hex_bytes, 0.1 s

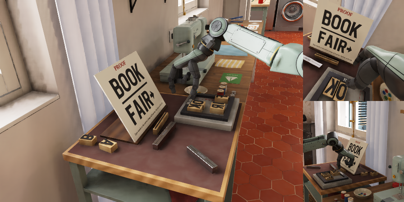R 98 399 891, -10 96 -27, -90 3 44, 37, tips 20 17 148, 19 95 150, 8 53 89, -13 48 79. Base. Camera 484, -3 44 90, 100 6 0

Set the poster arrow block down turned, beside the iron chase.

7A48548047337407CBADB800800800800800800800800800800800800800800800
